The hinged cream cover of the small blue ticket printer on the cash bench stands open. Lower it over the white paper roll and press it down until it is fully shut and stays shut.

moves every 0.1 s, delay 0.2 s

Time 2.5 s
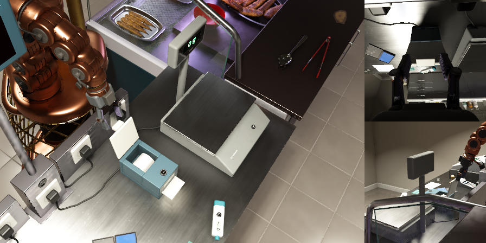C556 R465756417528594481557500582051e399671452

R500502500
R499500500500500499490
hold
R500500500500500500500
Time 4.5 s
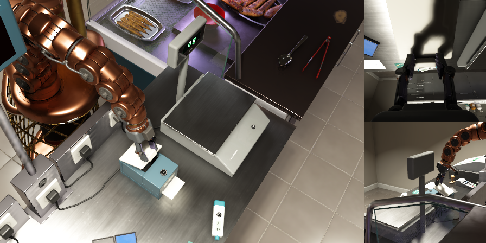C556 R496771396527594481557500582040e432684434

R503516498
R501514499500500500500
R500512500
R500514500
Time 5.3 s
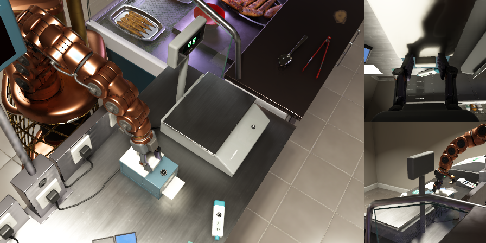C556 R499781393528594481557500582046e437690430

hold
R500501500500500500516
R499498500
R498493501500500500532
R496482503
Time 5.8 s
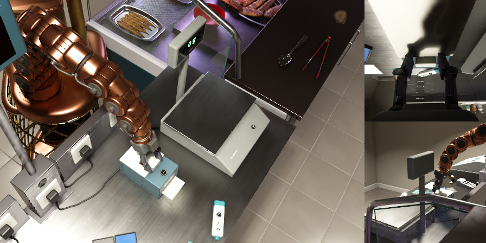C556 R499781393528594480557500582046e437690431

R494470504500500500533
R490461506
R486456509500500500521
R484458510
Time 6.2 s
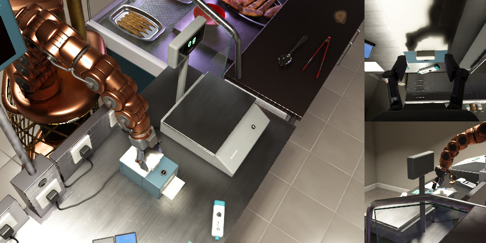C556 R498774394528594480557500582075e434686433

R484464509
R489478506
R495489503
hold
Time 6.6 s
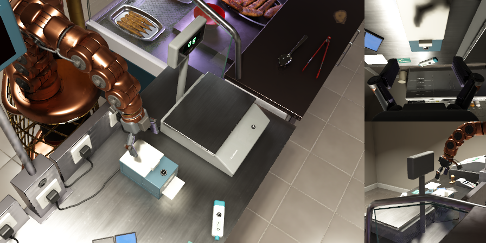C556 R492758398528594480557500582096e425677439

hold
hold
hold
hold
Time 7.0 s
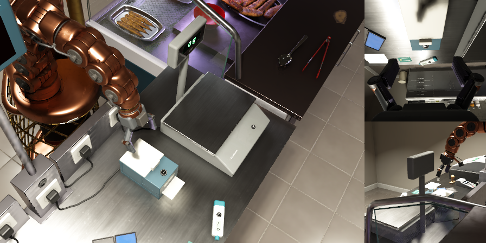C556 R491755399528594480557500582096e424676440

hold
hold
hold
hold
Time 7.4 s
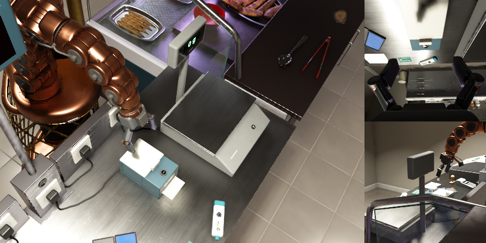C556 R491755399528594480557500582096e424676440

hold
hold
hold
hold
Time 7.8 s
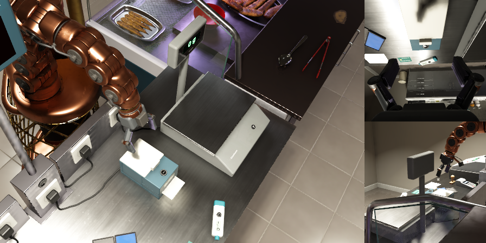C556 R491755399528594480557500582096e424676440

done
